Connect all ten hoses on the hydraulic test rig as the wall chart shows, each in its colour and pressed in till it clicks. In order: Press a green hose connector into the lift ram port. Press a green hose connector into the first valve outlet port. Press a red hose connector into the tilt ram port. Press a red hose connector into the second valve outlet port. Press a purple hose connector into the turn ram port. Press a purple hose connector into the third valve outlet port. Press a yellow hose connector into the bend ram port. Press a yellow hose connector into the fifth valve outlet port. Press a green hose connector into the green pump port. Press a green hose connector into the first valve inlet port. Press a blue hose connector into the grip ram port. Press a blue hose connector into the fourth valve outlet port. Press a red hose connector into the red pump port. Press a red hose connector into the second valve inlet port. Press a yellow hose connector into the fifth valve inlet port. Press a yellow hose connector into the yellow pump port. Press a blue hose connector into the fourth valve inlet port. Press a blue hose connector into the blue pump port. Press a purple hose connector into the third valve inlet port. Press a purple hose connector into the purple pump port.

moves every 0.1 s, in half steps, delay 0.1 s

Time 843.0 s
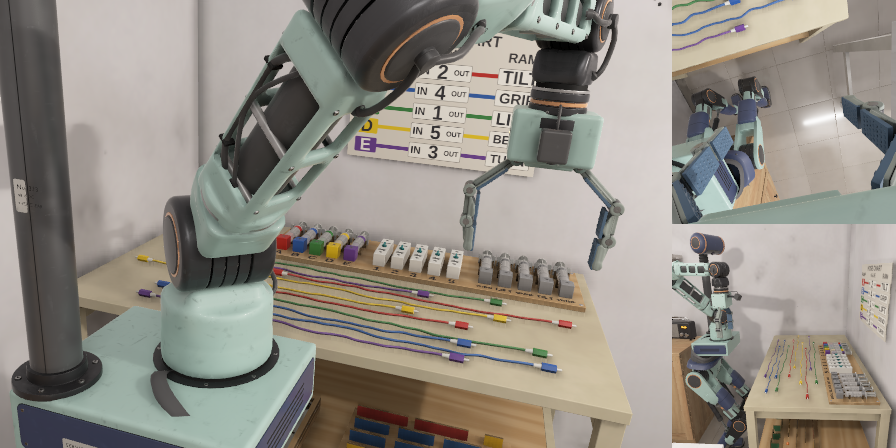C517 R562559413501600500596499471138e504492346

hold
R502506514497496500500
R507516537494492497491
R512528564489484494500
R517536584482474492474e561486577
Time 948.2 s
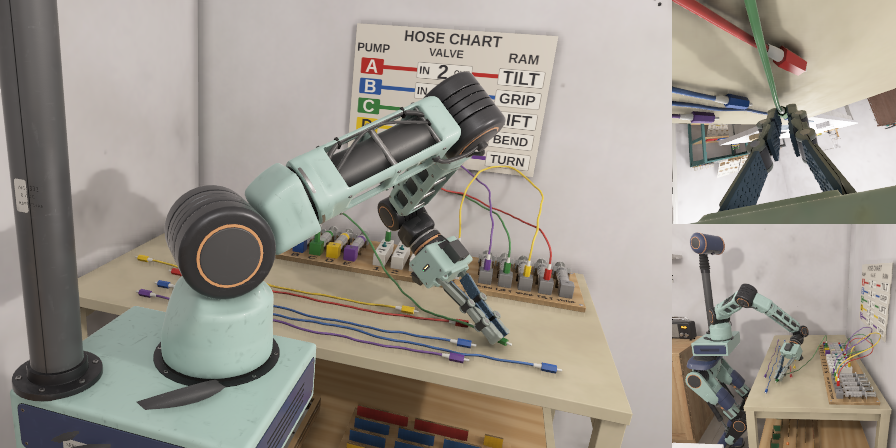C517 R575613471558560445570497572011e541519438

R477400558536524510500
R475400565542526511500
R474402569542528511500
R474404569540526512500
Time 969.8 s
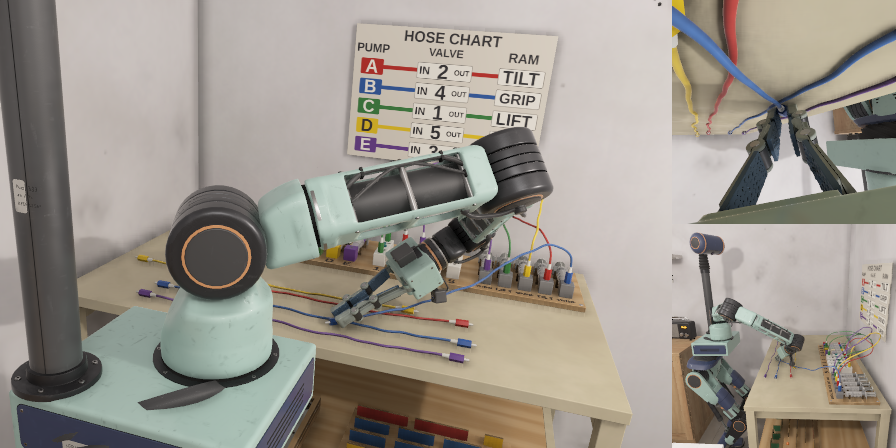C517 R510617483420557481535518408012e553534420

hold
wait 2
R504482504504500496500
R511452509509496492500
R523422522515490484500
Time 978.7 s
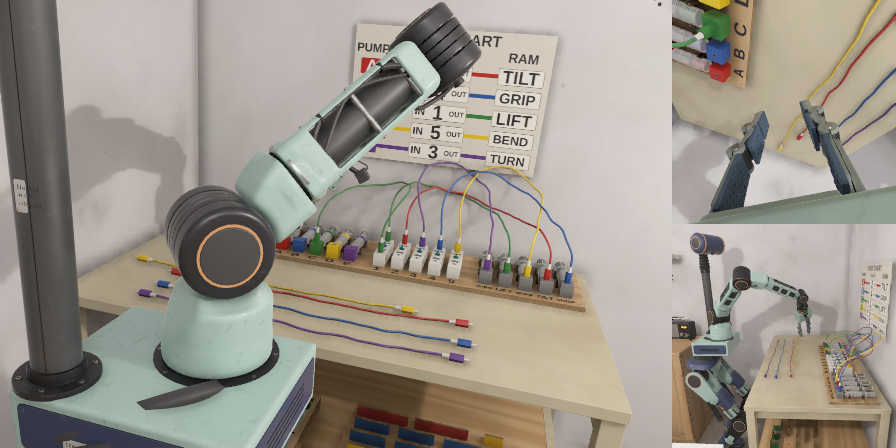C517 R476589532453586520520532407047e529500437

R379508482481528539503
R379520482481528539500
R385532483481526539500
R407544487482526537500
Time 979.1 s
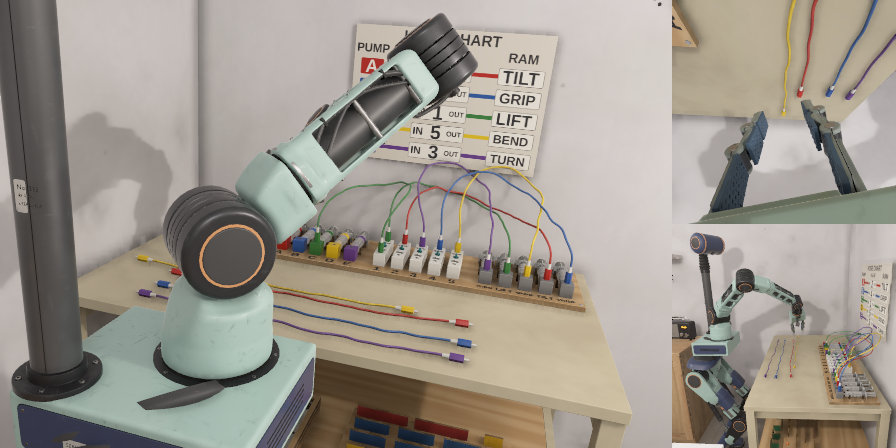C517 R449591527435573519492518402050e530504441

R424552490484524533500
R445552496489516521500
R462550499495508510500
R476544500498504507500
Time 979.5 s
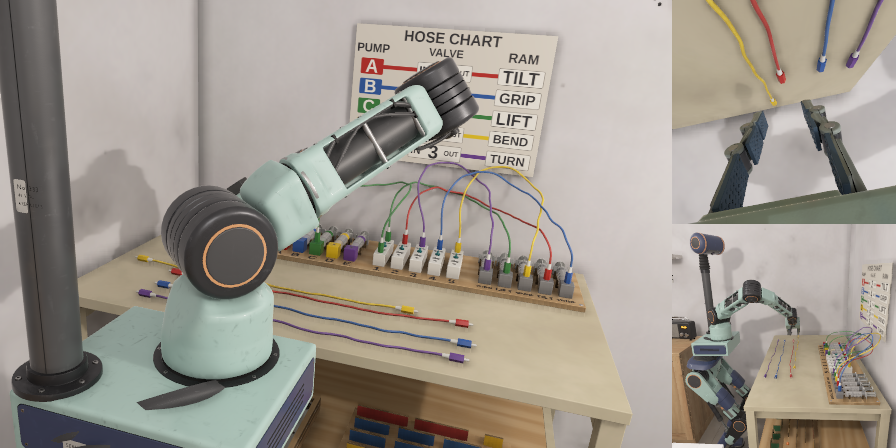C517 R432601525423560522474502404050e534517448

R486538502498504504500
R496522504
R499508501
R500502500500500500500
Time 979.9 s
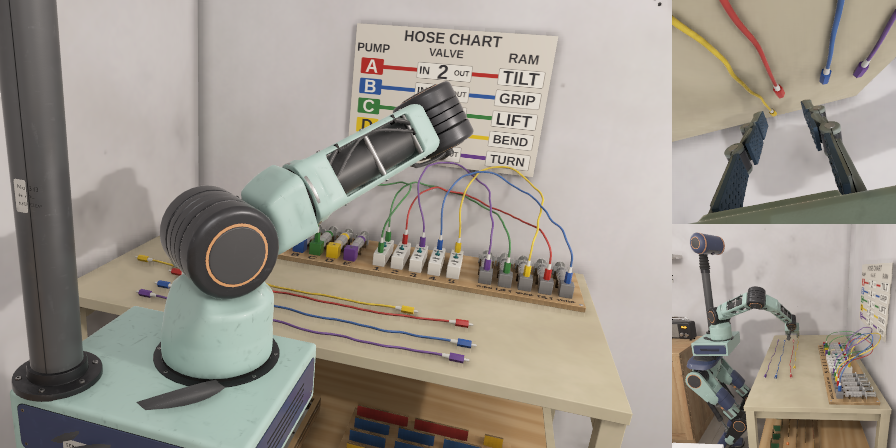C517 R428609525422558524471500404050e535524452

hold
R500500500500500500492
R499506501
R496514501500500500478
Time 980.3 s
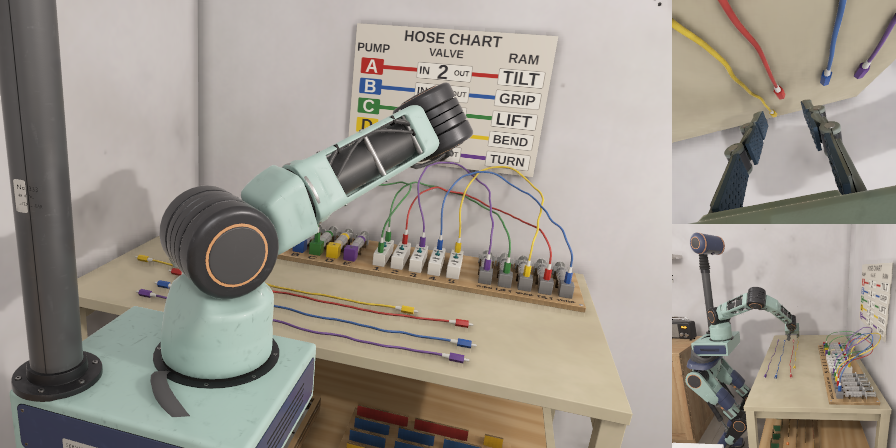C517 R428609525422558524471500404050e535525452

R491524502501498501500
R491526502501498501492
R493522501
R496516501
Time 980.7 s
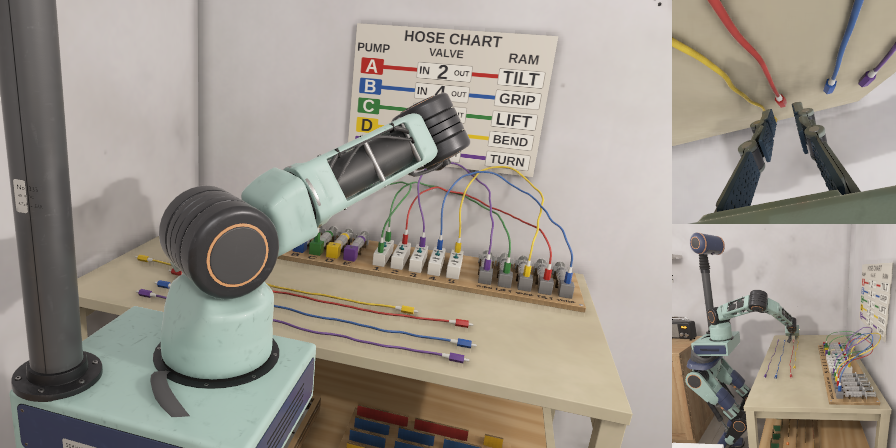C517 R427614526421557523472500404025e535529455

R499514501
R500514500
R500510500
hold
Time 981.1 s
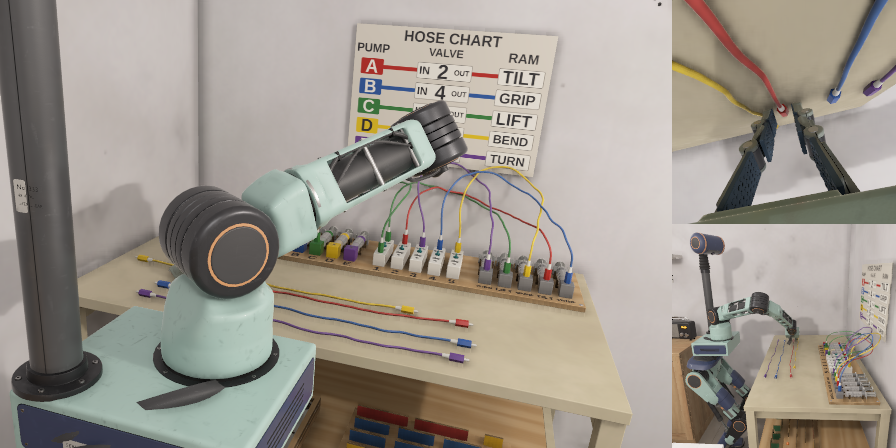C517 R426617526421557523472500404025e535531456

hold
R500504500500500500490
R500504500500500500490
R500504500499500499490
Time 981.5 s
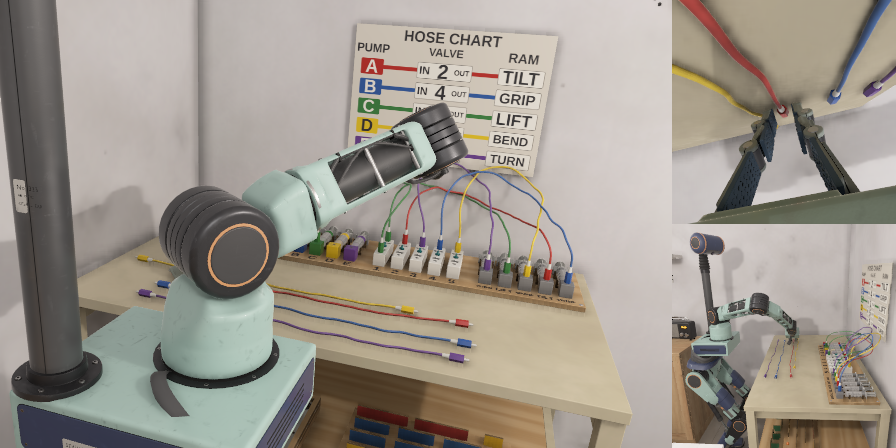C517 R426617526421556523472500404022e535532456

R500504503499500499482
hold
hold
hold
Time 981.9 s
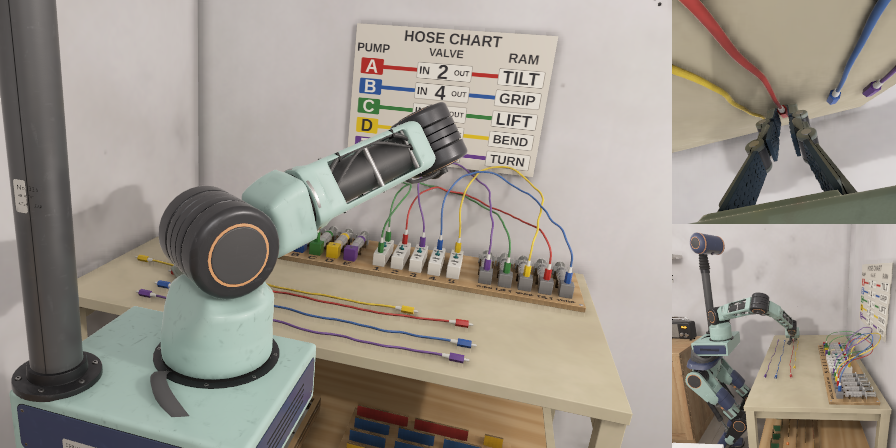C517 R426617526421557523472499404013e535532456

hold
R506480500505494490500
R513454499510486481500
R521432503516478472500
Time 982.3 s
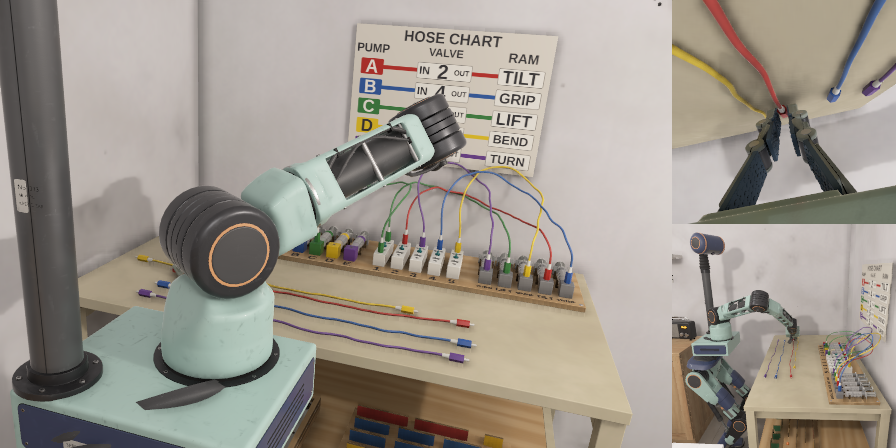C517 R427614526423560522475503403013e534529456

R529426511517472466500
R534436517519470461500
R533446522521468460500
R538452525522466459500
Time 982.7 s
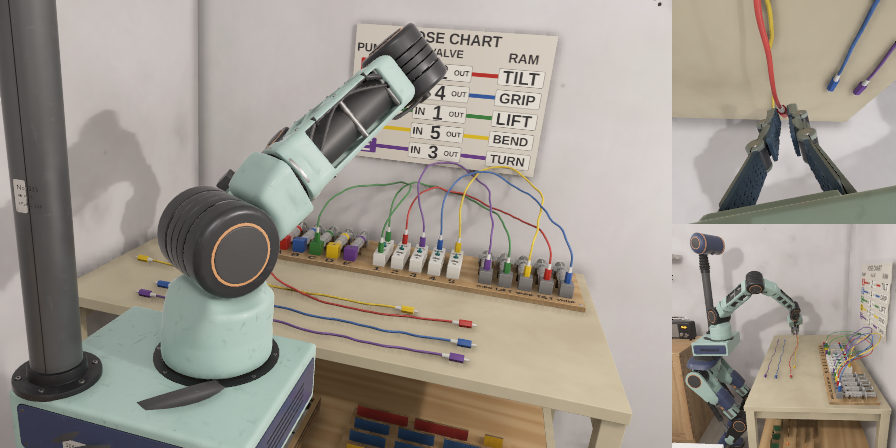C517 R433600528437576517499521402013e522506453

R541458528522466459500
R547466531522468459500
R549476534522470459500
R555486537522468459500e469480501
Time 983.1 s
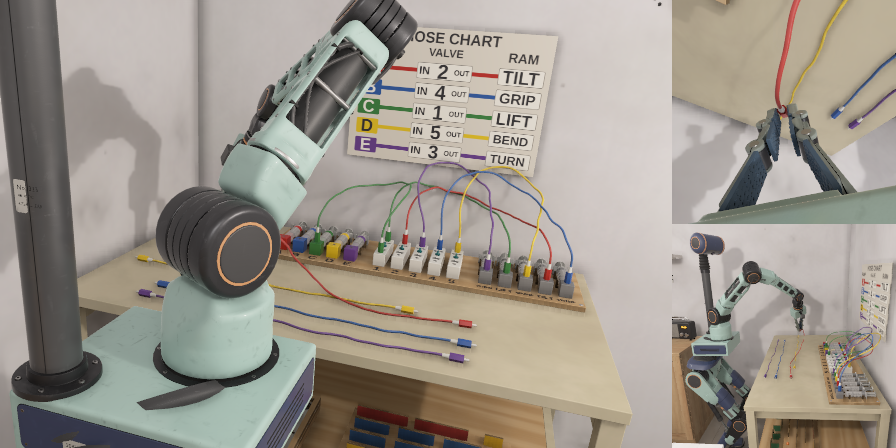C517 R443591535458589518531533411013e511494451

R557494540522468459500e485496508
R559498544522468459500e495506510
R556500547522468459500e495508512
R553500549523468460500e498510513
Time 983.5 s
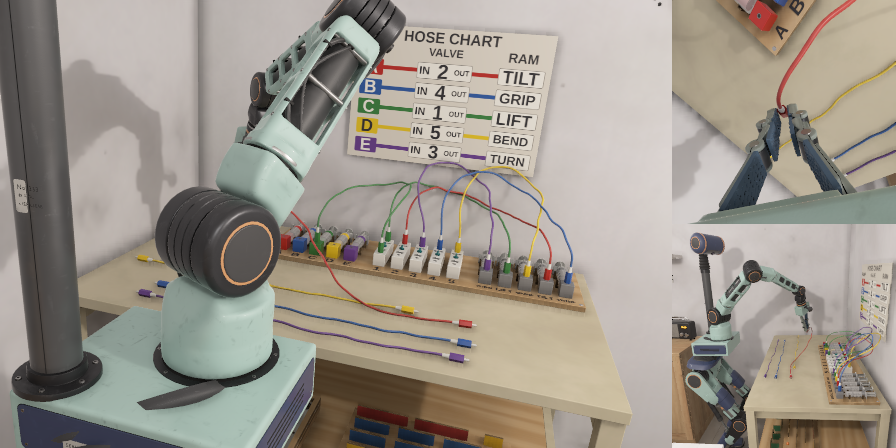C517 R455590544482595526562532428013e507492452

R548502551523468460500e502512514
R544502549523470460500e501512516
R543504550523468457500e502516514
R535506541520470463500e501514513
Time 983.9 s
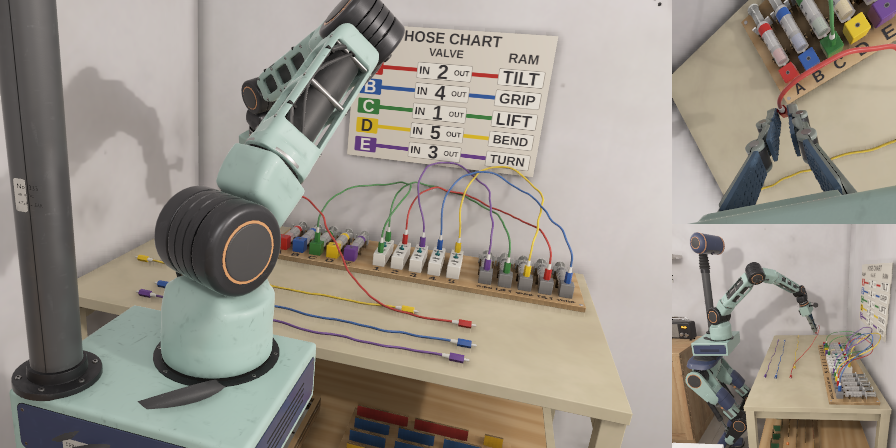C517 R466590555502591541585520451013e507495455

R525512534517474468500e508518512
R521524529514482477500e517530519
R520536528511490485500e521540524
R513542523506492489500e513536523
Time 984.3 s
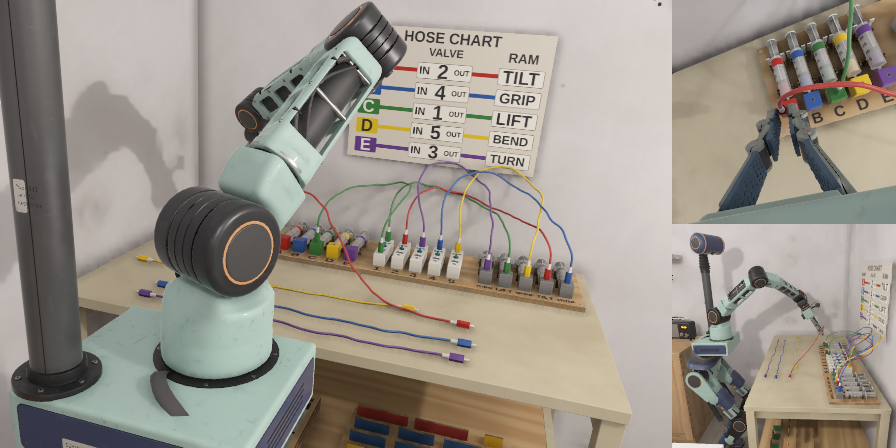C517 R472593563513584552594505467013e509500459

R505542514505492490500e509532519
R500524506e507520510
hold
R500500500
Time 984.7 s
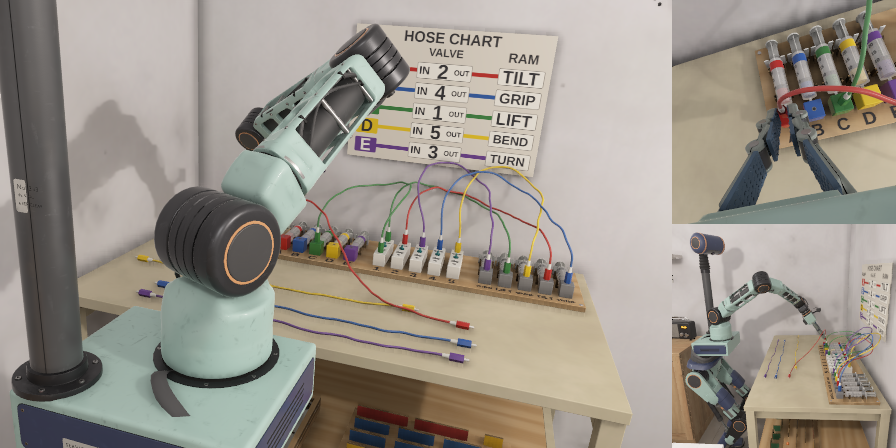C517 R473600566516582556596501471013e511507463

hold
hold
hold
hold
R501506499501500499500
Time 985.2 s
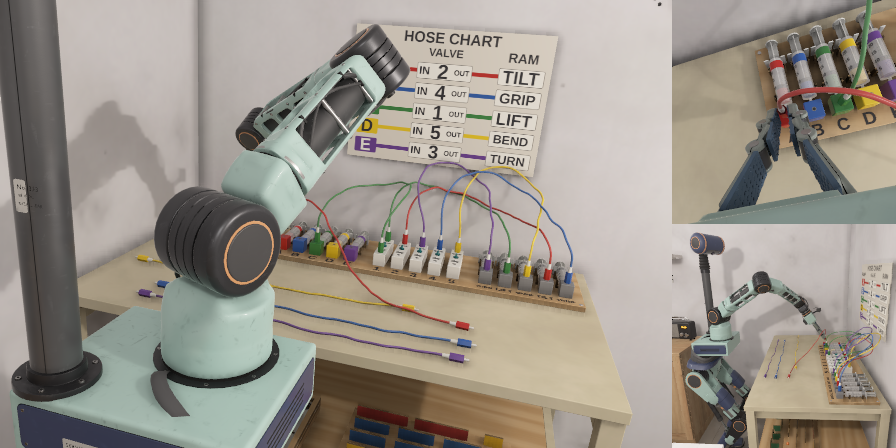C517 R473600566515582555596501471013e511507463

R503510497503500497500e508512503
R500508497
R500504500
hold
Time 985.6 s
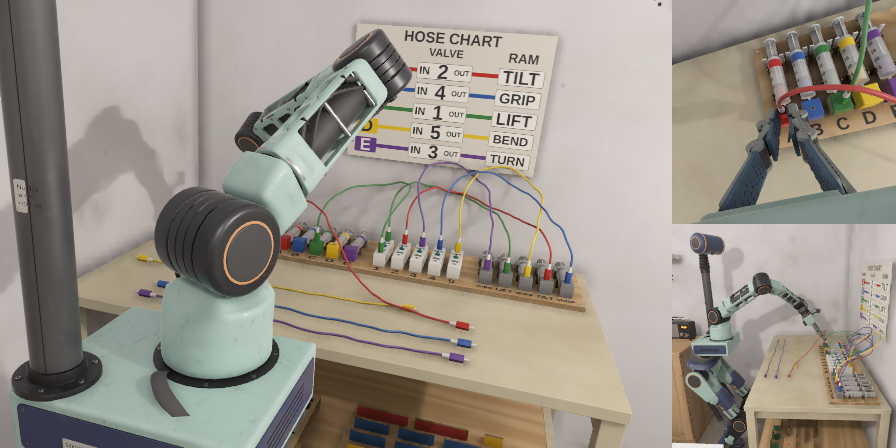C517 R473602566516581557596501471013e512509463

R500500500
hold
R500502500
R501508501
R500512500
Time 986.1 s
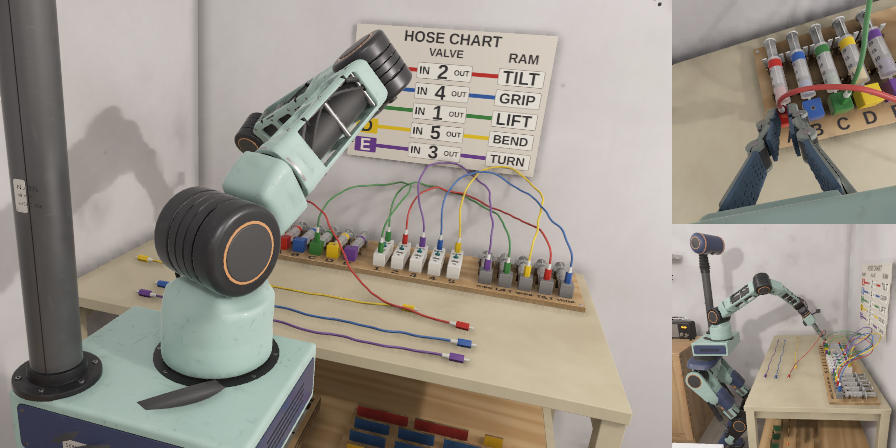C517 R473602566516581557596501471013e512509463

R499512499
R500516497
R500520497
R500524497
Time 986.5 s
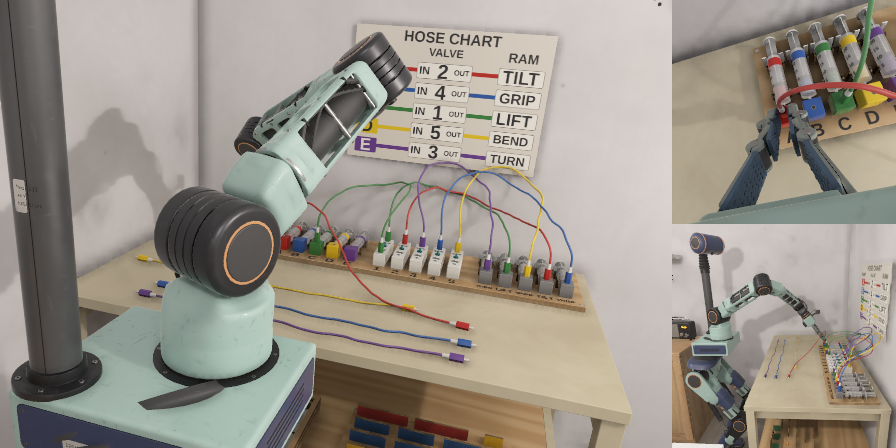C517 R473604566517580558596501471013e512510464

R500528497e511524509
hold
hold
hold
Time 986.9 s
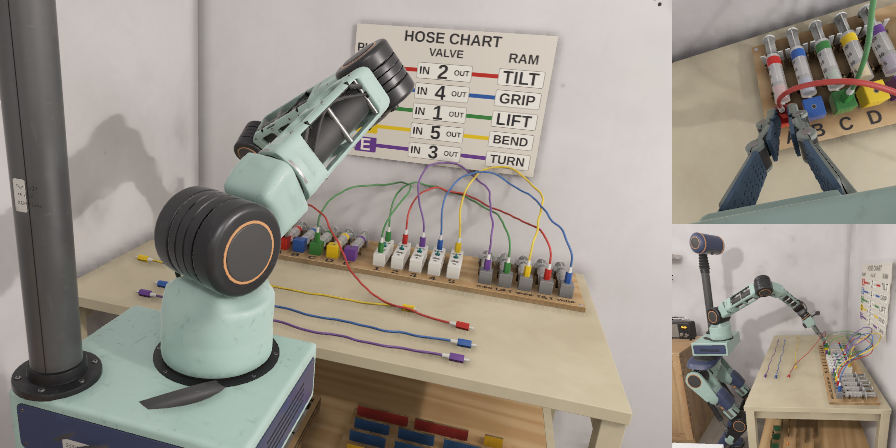C517 R473605566517580558596501471013e514512465

R499508499497500500500
R499498499500500500500
hold
R499496499
hold
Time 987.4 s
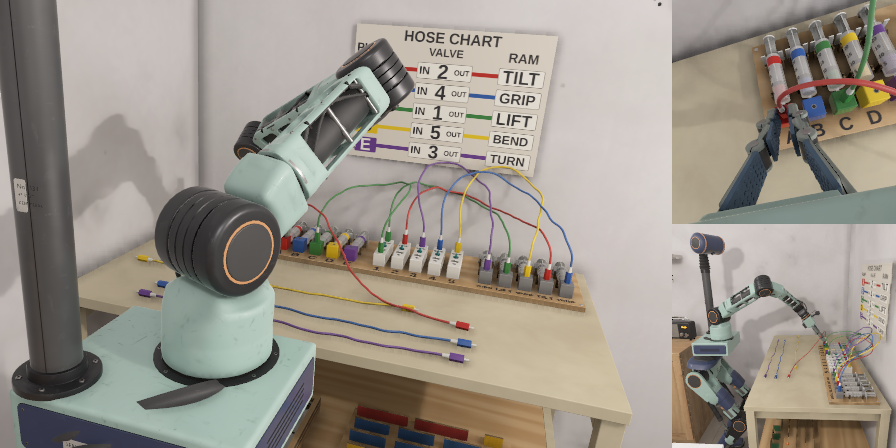C517 R473605566517579558596501471013e514512464

hold
R499498499500500500515
hold
R500500500
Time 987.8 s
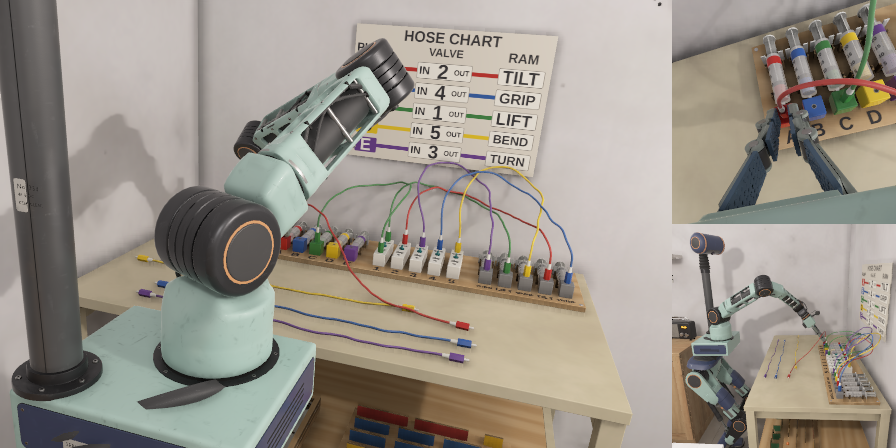C517 R473605566517580558596501471018e514512465

hold
hold
hold
hold
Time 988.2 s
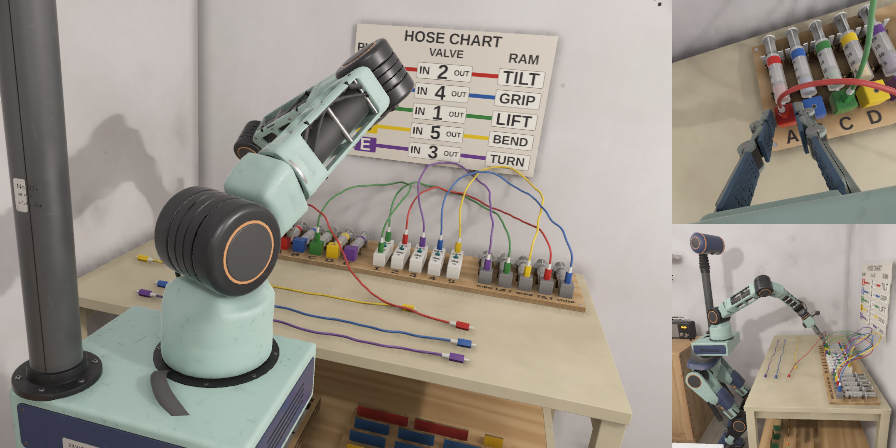C517 R473605566517580558596501471028e514512465

hold
R495478486496496498500
R493454471490492495500
R503432452481486490500
R515426438472482487505
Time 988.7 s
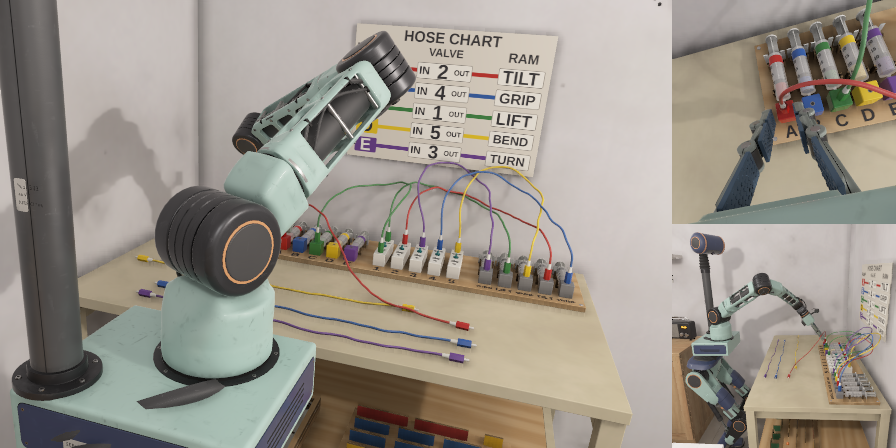C517 R472600563517581556597498474028e514508462

R534424427465476485500
R548432422458472484505
R566446421456472481500
R579462421456470481503
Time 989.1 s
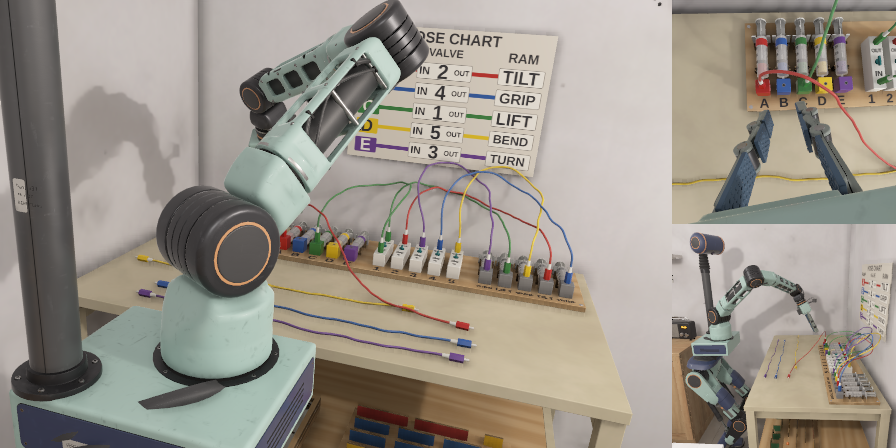C517 R479584548518590538598483494036e516498451

R589478420456470481500
R598492420456470481503
R599500424457472482500e522508483
R603500423456472481503e519510485
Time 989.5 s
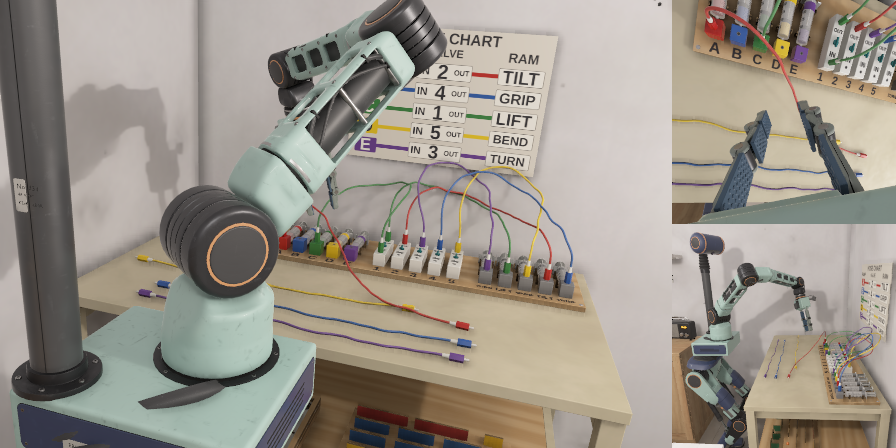C517 R498578531526595514593471523042e520496444

R606500423457472479500e516504485
R602500425457472479503
R602502425456470481500
R602504425457472479500
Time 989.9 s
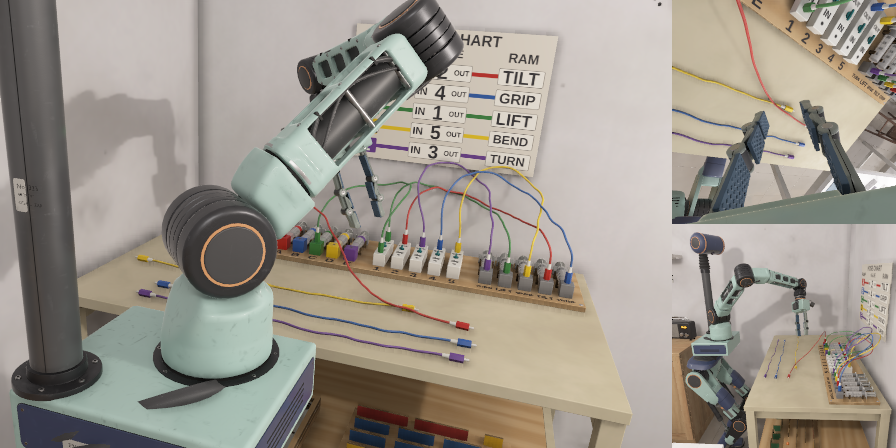C517 R520578515540592492580470551048e525497440

R596518427457472479500
R590536432456470478500
R582562442456470478500
R568578450457470479503
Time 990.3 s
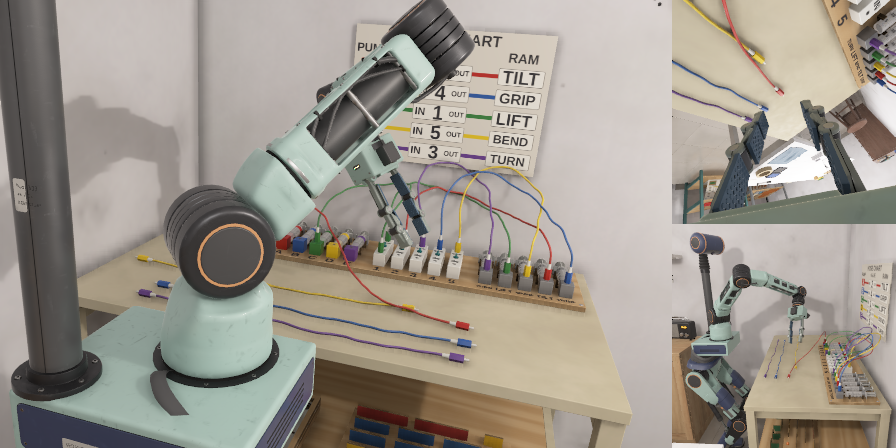C517 R542582500557579476562479576048e527498437

R553576460463474482503
R543568470468478486503
R532560479478484490500
R523552484490492495500
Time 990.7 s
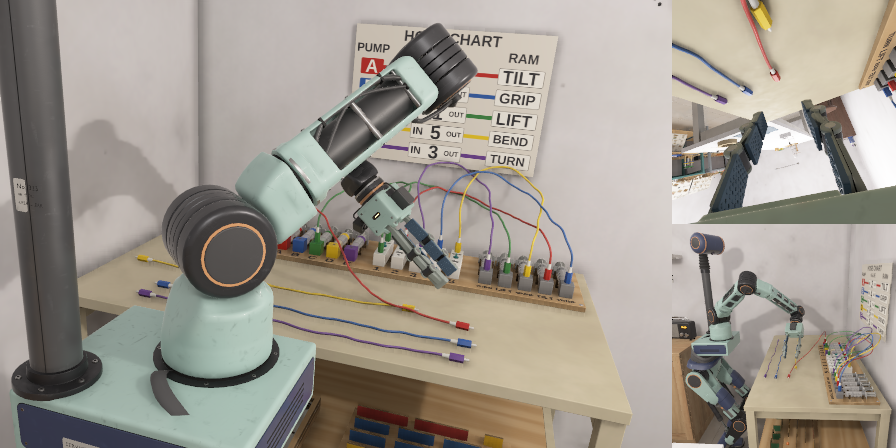C517 R554598491572562468544496590051e531507444

R518546490494496497500
R513540494496496498500
R506524497
hold
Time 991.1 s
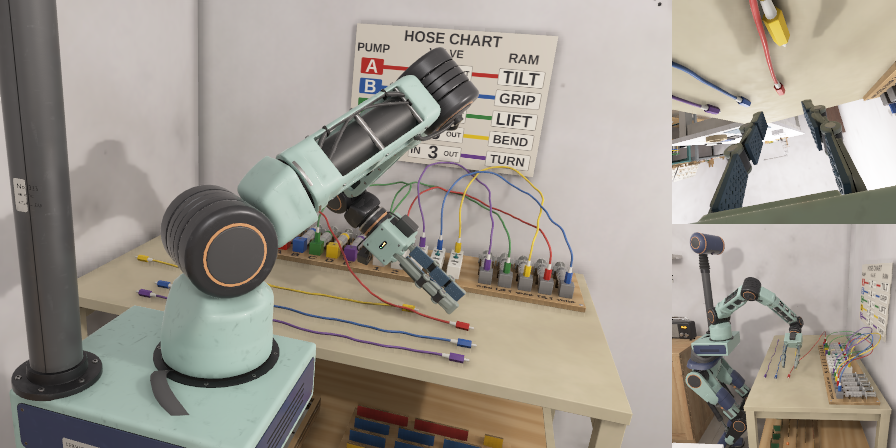C517 R559609489575558468539500592051e533514447

hold
R500500500500500500500
R501502499500500500491
R504508499
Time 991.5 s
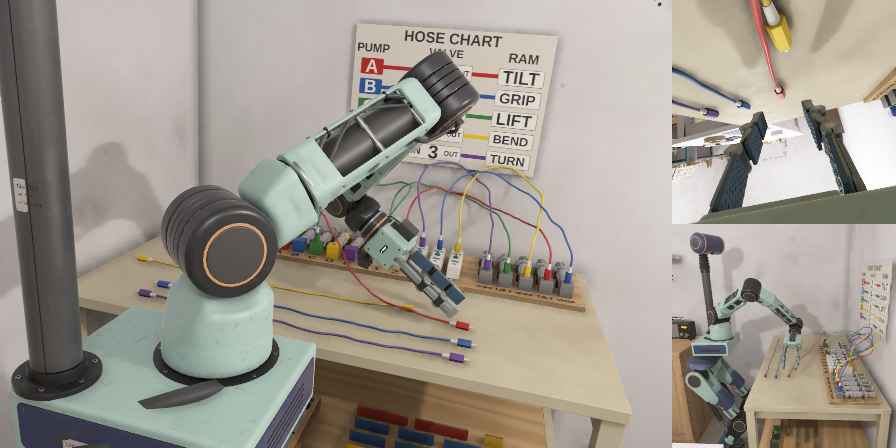C517 R559609488575558468539500592051e534514447

R507516496500500500479
R512524495
R514526495500498497488
R510524496
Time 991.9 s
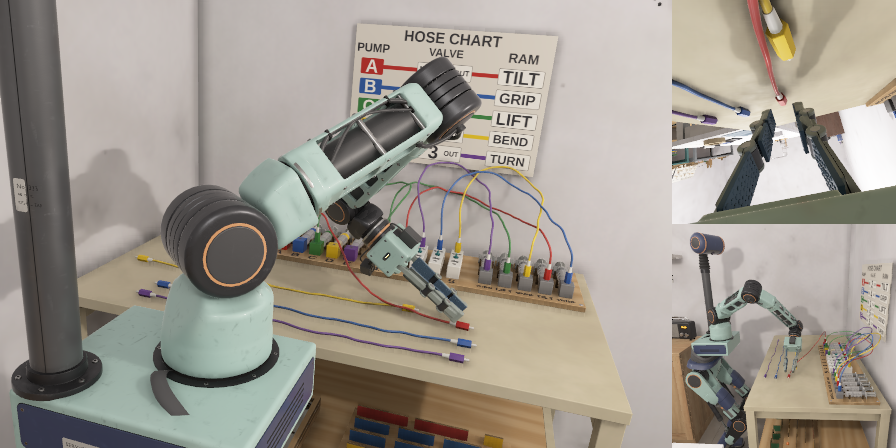C517 R561613487575557468539500592026e535516447

R503518497
R501514499
R501514499
R500510500
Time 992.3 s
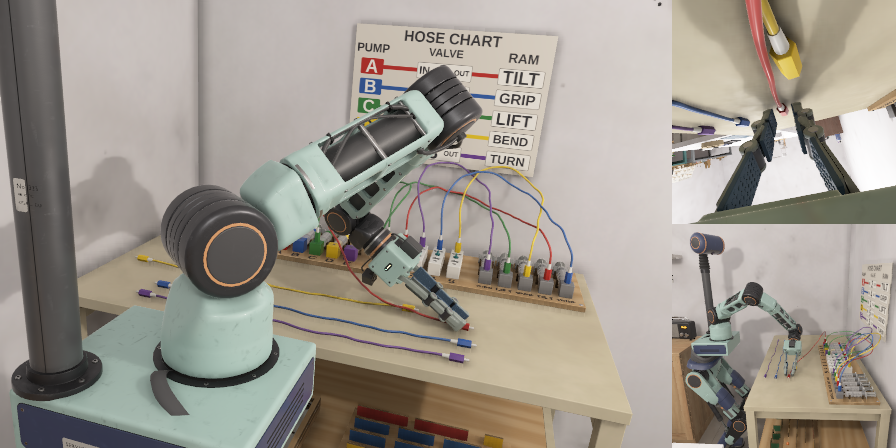C517 R562617487576557469538500592025e536519448

R500506500501500501476
hold
hold
R500506497499500501500
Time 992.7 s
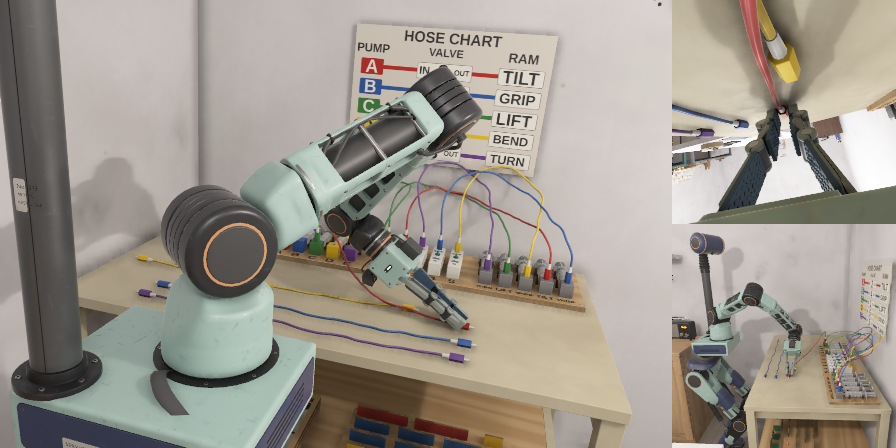C517 R562618487576557469538499593013e536520448

hold
hold
R493478501505506506500
R488450505512512508500
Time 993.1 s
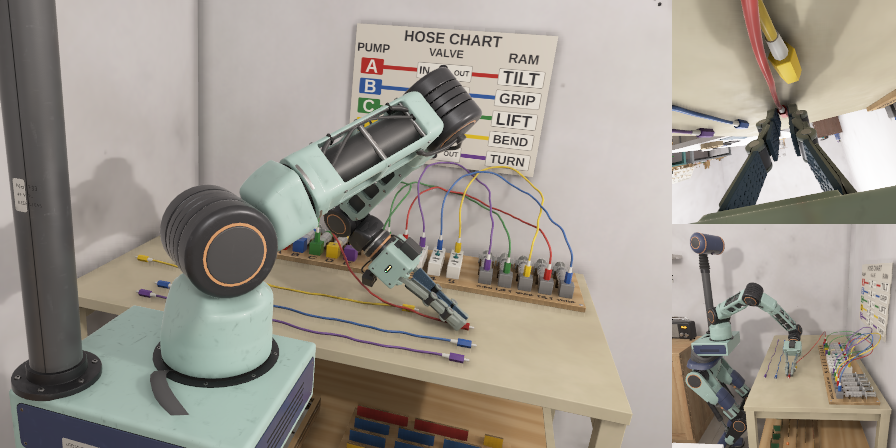C517 R562617487576557469538499592013e536520448

R488424516522520510500
R486414529530526513500
R487410539536532516500
R491412543540534518500
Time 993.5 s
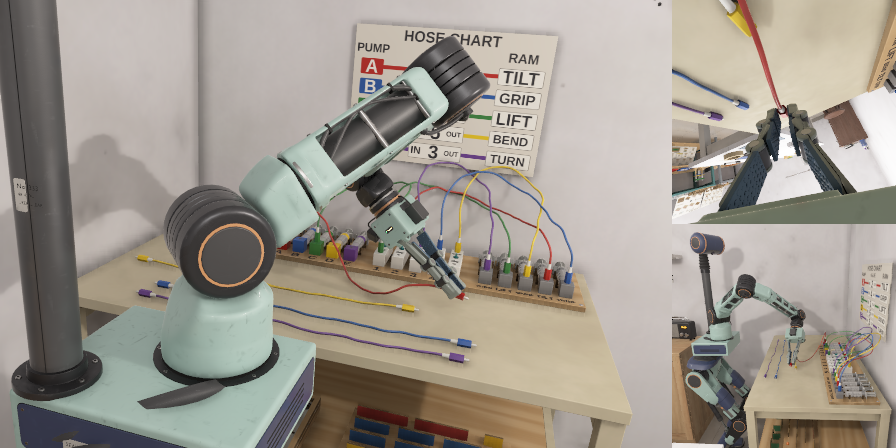C517 R559600492565570470553486583013e535510440

R493416546540534518500
R495414548540534518500
R493414549540534518500
R492414551541534519500
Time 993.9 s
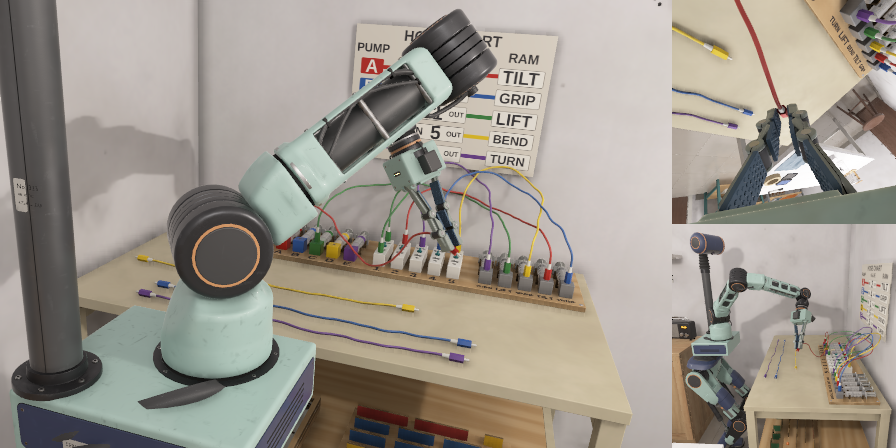C517 R557581502547586479576474560013e533502432

R493416549541534519500
R493422546541534519500
R492430548541534519500
R490436549541534519500
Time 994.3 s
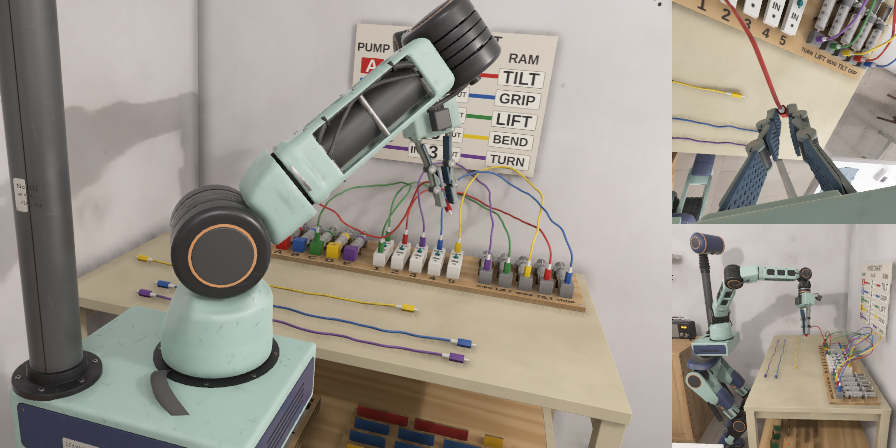C517 R555563513529596497592473529013e532498427

R489438556540534518500
R485442562539532516500
R477454580540532518500
R471472591541534519500
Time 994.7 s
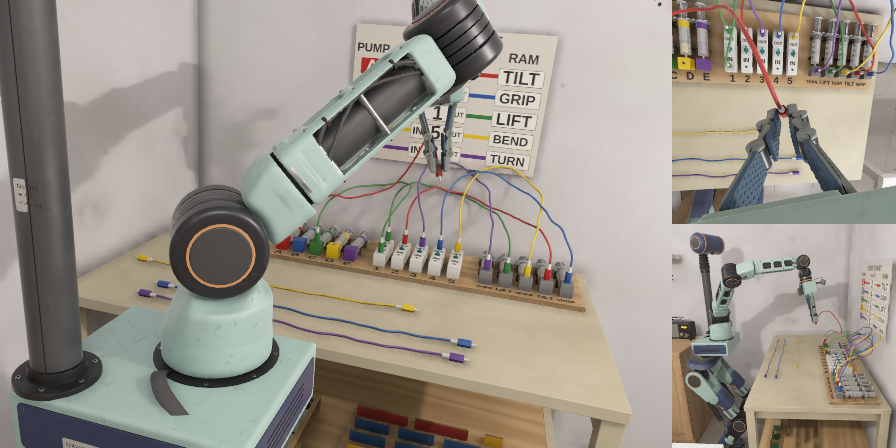C517 R552550526518596520598482497013e532496424

R471510585540532518500
R472546574539528513500
R478584550532518506500
R480610529521506500500
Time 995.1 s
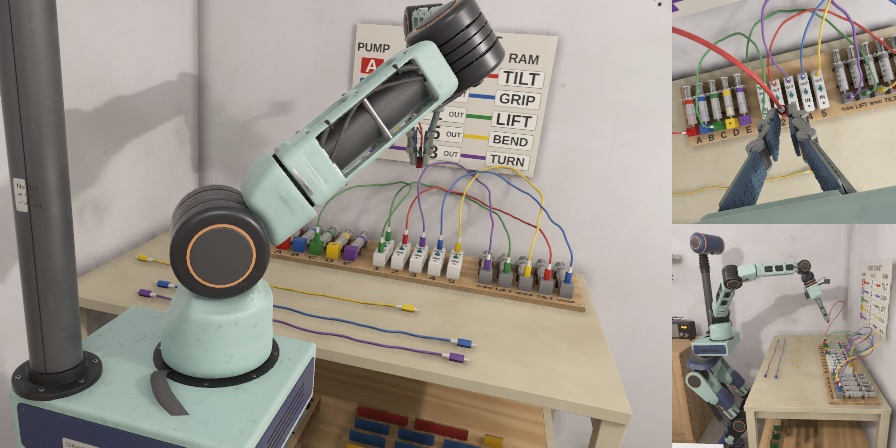C517 R545554543514589543596498472013e533498425

R484624515516500497500
R487624506514498495500e520524493
R489610499512498495500
R490596498509498498500
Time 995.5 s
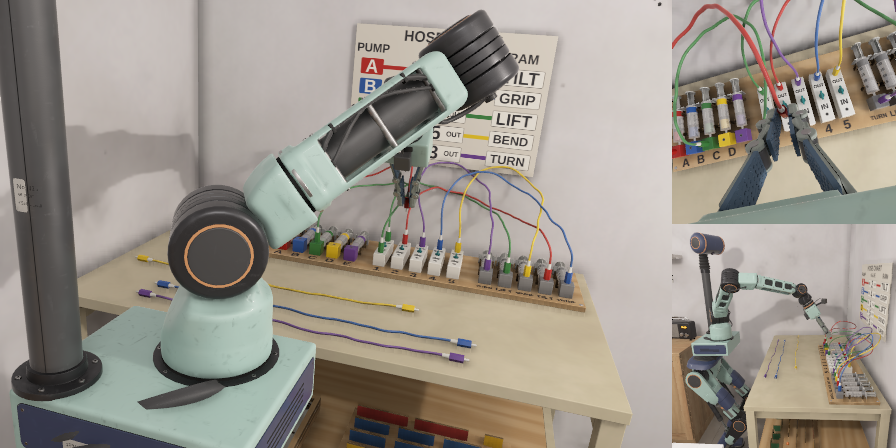C517 R542580546516583554596500471013e537502423

R493576498
R496564498
R497554497
R499544499
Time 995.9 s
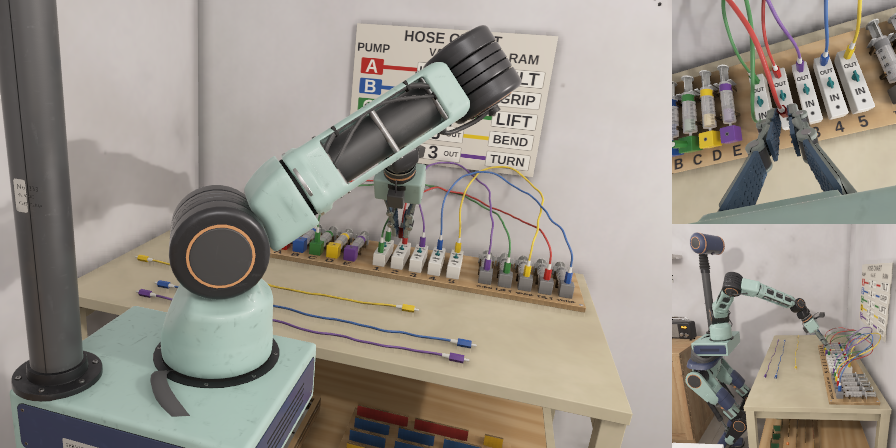C517 R541596546516581556596500472013e539506425

R499526499
R500510500
R501500499
hold
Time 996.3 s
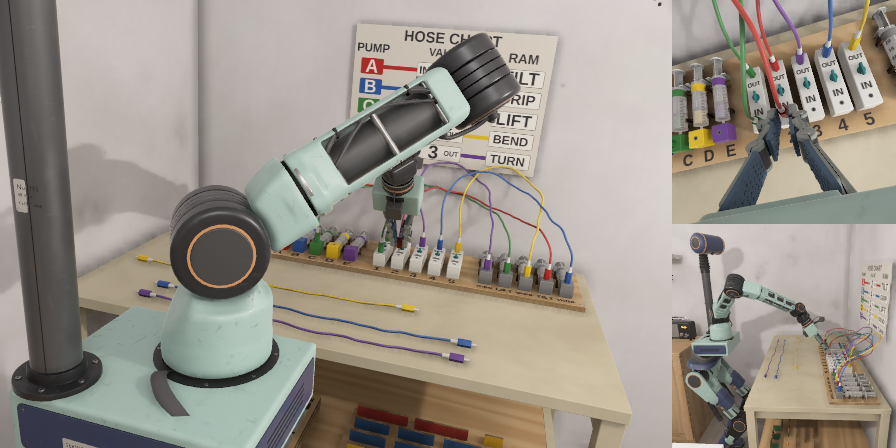C517 R540600546516581556596500472013e540508427

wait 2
R500504500
R499510499
R499512499
R500510500
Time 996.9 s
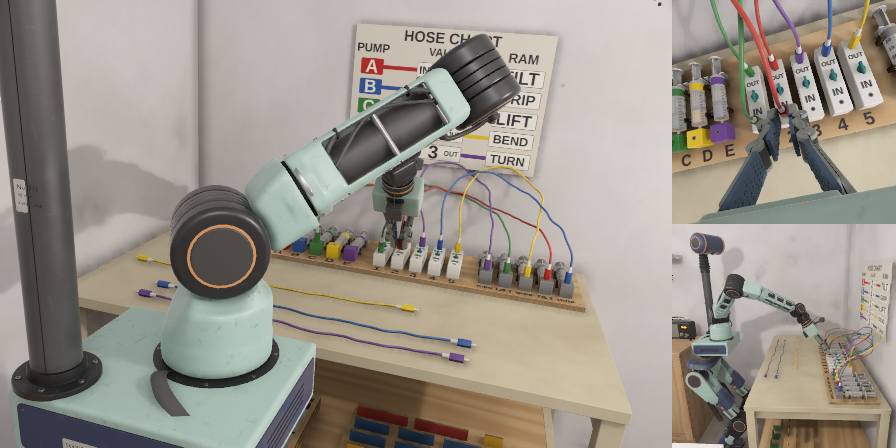C517 R541601546516581556596500472013e540509427

R500510500
R500514500
R500516497
R500520497
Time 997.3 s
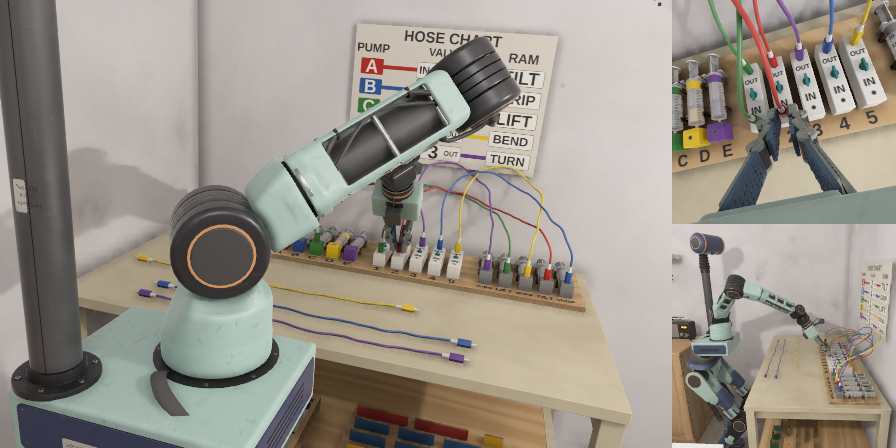C517 R540603546516581556596500472013e541510427

R500524497
R500526497
R500524497
hold
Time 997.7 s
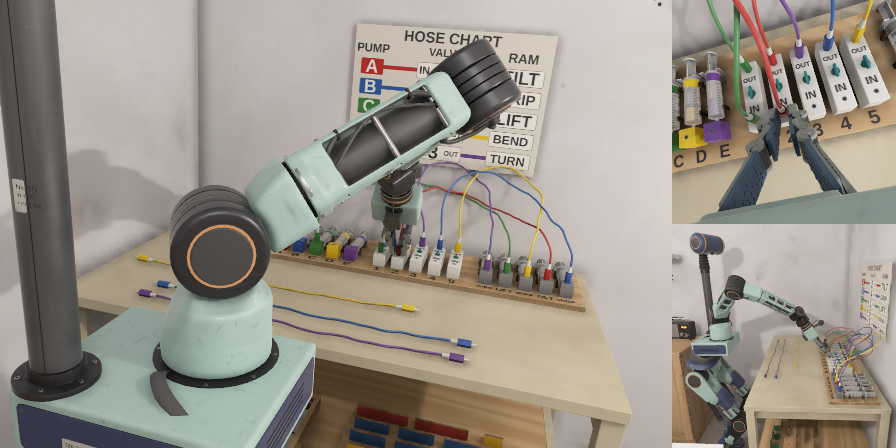C517 R540605546517580558596500472013e541510428

hold
hold
R499508499497500500500
R499498499500500500500
hold
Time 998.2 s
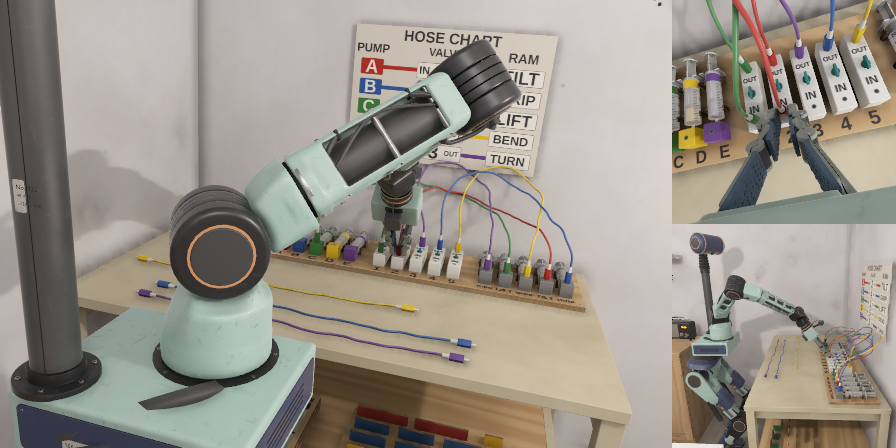C517 R540605546517580558596500472013e541510428

R500496500
hold
hold
R499498499501500499515
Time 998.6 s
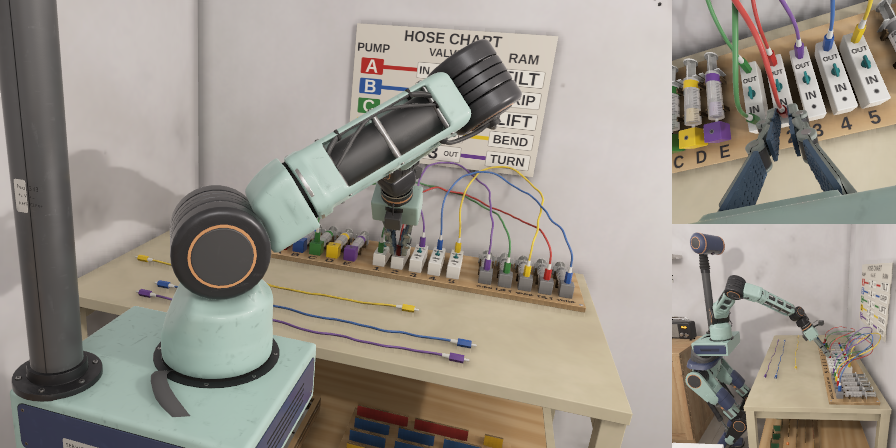C517 R540605546517580557596500472013e541510427

hold
R500500500500500500500
hold
R500502500
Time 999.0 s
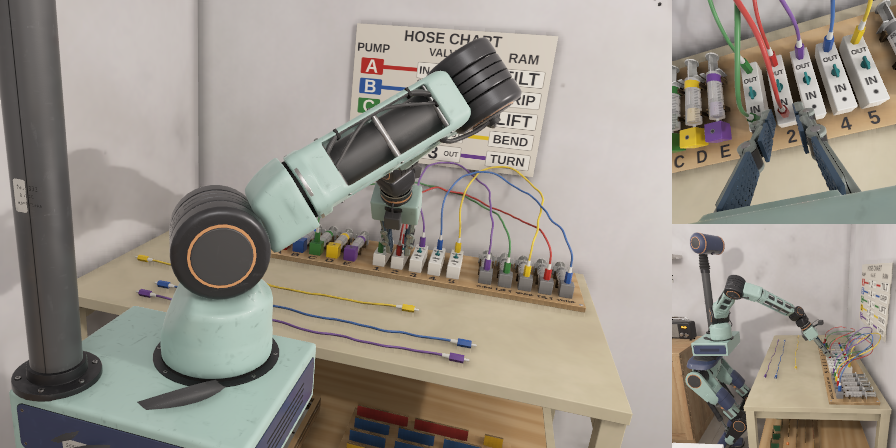C517 R540605546517580558596500472028e541510427

hold
hold
hold
R498486491492494497500
R494470481482486489500
